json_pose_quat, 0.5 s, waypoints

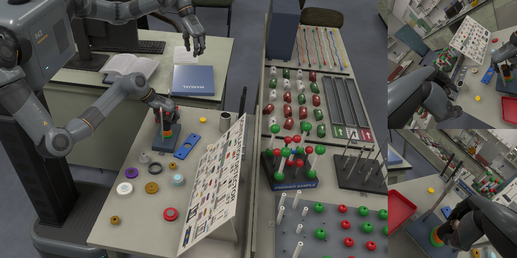R 483 75 107, 0 3 -100, 98 20 1, 29, tips 17 22 123, 25 67 124, 6 68 124, -14 43 56. L 547 292 312, 1 0 -100, -76 65 -1, 36, tips 17 -21 124, 26 -73 125, 6 -73 125, -13 -40 66. Base. Camera 769 -923 958, -13 74 -66, 98 18 2
{"right": {"position": [0.483, 0.075, 0.107], "rotation": [0.011, -0.633, -0.774, -0.013], "gripper": 0.029, "thumb": [0.017, 0.022, 0.123], "index": [0.025, 0.067, 0.124], "middle": [0.006, 0.068, 0.124], "ring": [-0.014, 0.043, 0.056]}, "left": {"position": [0.547, 0.292, 0.312], "rotation": [0.003, -0.420, 0.907, -0.002], "gripper": 0.036, "thumb": [0.017, -0.021, 0.124], "index": [0.026, -0.073, 0.125], "middle": [0.006, -0.073, 0.125], "ring": [-0.013, -0.040, 0.066]}, "base": [0.000, 0.000, 0.000]}

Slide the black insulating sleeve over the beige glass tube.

{"right": {"rotation": [0.012, -0.633, -0.774, -0.012], "gripper": 0.042, "thumb": [0.016, 0.015, 0.123], "index": [0.027, 0.076, 0.124], "middle": [0.006, 0.077, 0.125], "ring": [-0.014, 0.041, 0.060]}, "left": {"middle": [0.006, -0.073, 0.124]}}
